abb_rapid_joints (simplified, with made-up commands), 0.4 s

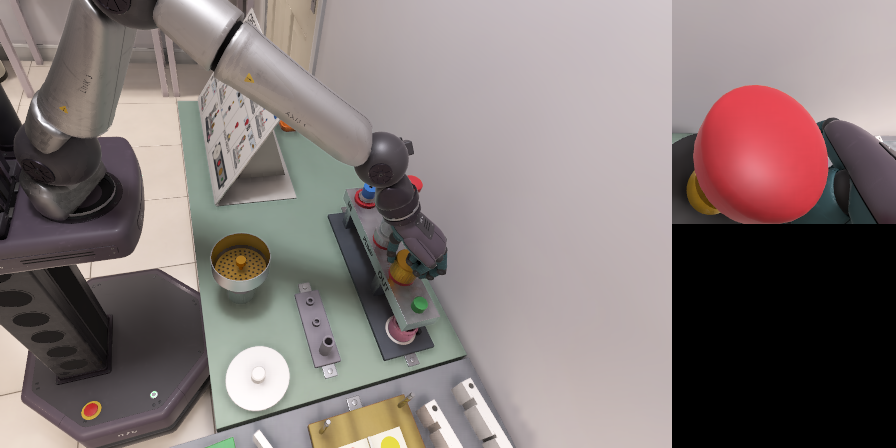R joints 27 32 -2 83 -8 29 15, 604 -292 943, 0 1 -100, 80 -60 -1, 44, tips 14 17 124, 24 76 125, 6 75 125, -10 42 56, -22 42 51. Torso joints 586. Base. Camera 258 -582 1476, 34 56 -75, 93 -31 19
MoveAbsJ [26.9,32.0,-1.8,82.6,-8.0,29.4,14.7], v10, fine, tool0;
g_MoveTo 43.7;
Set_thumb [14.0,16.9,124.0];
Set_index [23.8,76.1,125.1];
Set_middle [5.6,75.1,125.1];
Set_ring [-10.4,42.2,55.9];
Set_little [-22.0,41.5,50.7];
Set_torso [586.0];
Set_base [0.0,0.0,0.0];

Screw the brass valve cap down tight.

MoveAbsJ [10.3,34.4,-19.6,80.8,-14.7,35.6,43.8], v200, fine, tool0;
g_MoveTo 45.3;
Set_thumb [13.4,14.5,124.2];
Set_index [23.8,78.1,125.1];
Set_middle [5.5,77.1,125.1];
Set_ring [-10.7,42.3,55.8];
Set_little [-21.2,40.7,51.0];
Set_base [-0.1,-0.1,0.0];
